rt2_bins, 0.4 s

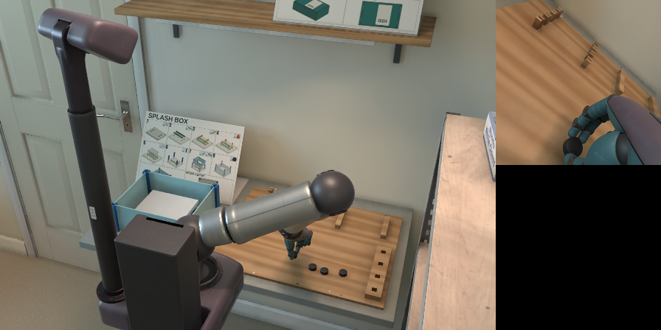R 456 -148 58, 0 0 -100, 100 0 0, 19, tips 15 30 124, 24 63 125, 6 65 125, -10 41 57, -21 40 52. Base. Camera -816 -474 1202, 80 30 -53, 35 -94 -1

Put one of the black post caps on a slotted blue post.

0 145 188 179 128 128 137 245 128 128 128 128 128 128 128 128 128 128 129 127 128 128 128 128 128 128
